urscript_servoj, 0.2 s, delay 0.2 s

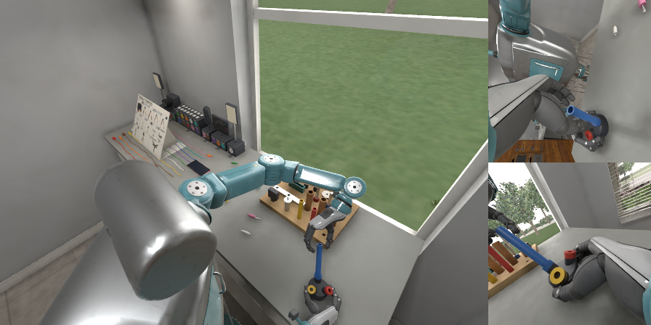R joints 57 15 -96 87 145 27 -11, 458 156 18, -3 93 -37, 100 3 0, 60, tips 16 8 124, 24 84 125, 6 82 125. L joints 79 47 -69 73 127 -107 -135, 456 246 145, 1 -47 -88, 93 33 -16, 44, tips 15 -17 124, 24 -76 126, 6 -76 125. Torso joints 274. Base. Camera 286 -167 863, -11 75 -65, 99 9 -6
servoj([0.9984, 0.2572, -1.6767, 1.5200, 2.5221, 0.4633, -0.1880]) # right
rq_move(95) # right
set_thumb([0.016, 0.008, 0.124]) # right
set_index([0.024, 0.084, 0.125]) # right
set_middle([0.006, 0.082, 0.125]) # right
servoj([1.3811, 0.8271, -1.2128, 1.2773, 2.2158, -1.8720, -2.3637]) # left
rq_move(137) # left
set_thumb([0.015, -0.017, 0.124]) # left
set_index([0.024, -0.076, 0.126]) # left
set_middle([0.006, -0.076, 0.125]) # left
set_torso([0.274])
set_base([0.000, 0.000, 0.0000])

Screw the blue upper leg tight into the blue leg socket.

servoj([0.9989, 0.2579, -1.6767, 1.5211, 2.5228, 0.4635, -0.1878]) # right
rq_move(134) # right
set_thumb([0.017, 0.030, 0.122]) # right
set_index([0.023, 0.073, 0.125]) # right
set_middle([0.006, 0.073, 0.123]) # right
servoj([1.4969, 0.8141, -1.2861, 1.3254, 2.1339, -1.9727, -2.5589]) # left
rq_move(138) # left
set_index([0.024, -0.076, 0.125]) # left
